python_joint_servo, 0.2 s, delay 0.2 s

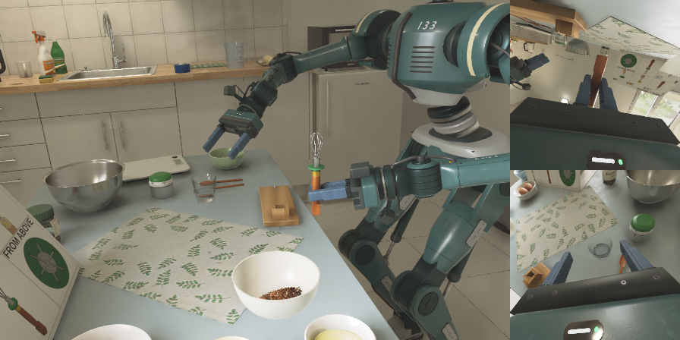R joints 72 36 -85 94 32 -44 -126, 630 -83 127, 75 33 -57, 41 -91 1, 87. L joints 15 62 -40 109 -38 -4 -85, 525 229 104, 83 -52 -18, 53 85 0, 16. Torso joints 331. Base. Camera 917 936 450, -33 -88 -34, -93 37 -5
right.servo_j([1.249, 0.629, -1.479, 1.647, 0.566, -0.765, -2.197])
right.gripper.move(0.087)
left.servo_j([0.256, 1.081, -0.698, 1.908, -0.657, -0.066, -1.489])
left.gripper.move(0.016)
torso.move(0.331)
base.move(0.000, 0.000, 0.000)

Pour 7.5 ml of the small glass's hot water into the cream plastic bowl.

right.servo_j([1.265, 0.626, -1.487, 1.604, 0.610, -0.728, -2.239])
left.gripper.move(0.000)
